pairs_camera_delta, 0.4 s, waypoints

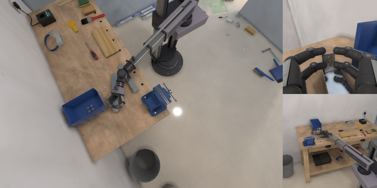R -185 95 909, -18 96 -20, -98 -17 9, 14, tips 18 -15 131, 18 15 131, -18 15 130, -18 -15 130. Camera 948, -4 -28 -96

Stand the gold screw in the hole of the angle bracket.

position x=-2 y=-10 z=-34 rotation rx=-0.1 ry=+0.0 rz=+0.0 grip=-1 thumb thumb_x=+0 thumb_y=+1 thumb_z=-1 index index_x=+0 index_y=+0 index_z=+0 middle middle_x=+0 middle_y=+0 middle_z=+0 ring ring_x=+0 ring_y=+0 ring_z=+0
